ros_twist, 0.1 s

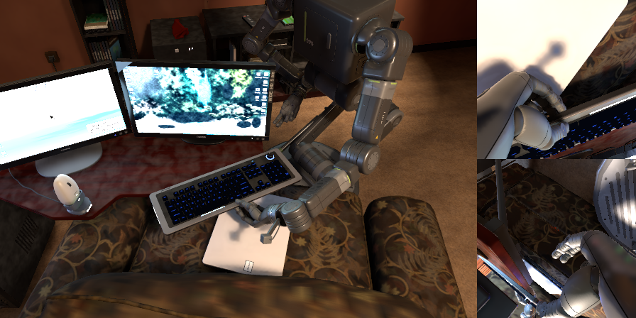R 127 -121 596, 83 49 28, 33 -3 -94, 68, tips 15 5 124, 23 86 125, 6 89 125, -10 40 66, -22 39 60. L 548 208 633, 29 -96 -2, 0 -2 100, 12, tips 16 -34 124, 23 -60 126, 5 -60 126, -12 -60 122, -25 -60 109. Camera 894 733 1515, -37 -58 -73, -84 54 1

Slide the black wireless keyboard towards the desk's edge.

right_twist: {linear: {x: 0.136, y: 0.148, z: -0.026}, angular: {x: 0.16, y: -0.18, z: -0.04}}
right_gripper: {position: 0.058}
right_thumb: {thumb_x: 0.000, thumb_y: 0.011, thumb_z: 0.000}
right_index: {index_x: 0.000, index_y: -0.017, index_z: 0.000}
right_middle: {middle_x: 0.000, middle_y: -0.011, middle_z: 0.000}
right_ring: {ring_x: 0.000, ring_y: 0.000, ring_z: 0.000}
right_little: {little_x: 0.000, little_y: 0.000, little_z: 0.000}
left_twist: {linear: {x: 0.000, y: 0.000, z: 0.000}, angular: {x: 0.00, y: 0.00, z: 0.00}}
left_gripper: {position: 0.014}
left_thumb: {thumb_x: 0.001, thumb_y: 0.017, thumb_z: -0.001}
left_index: {index_x: -0.006, index_y: -0.012, index_z: 0.001}
left_middle: {middle_x: 0.000, middle_y: -0.026, middle_z: 0.000}
left_ring: {ring_x: 0.003, ring_y: -0.026, ring_z: 0.004}
left_little: {little_x: 0.000, little_y: 0.000, little_z: 0.000}
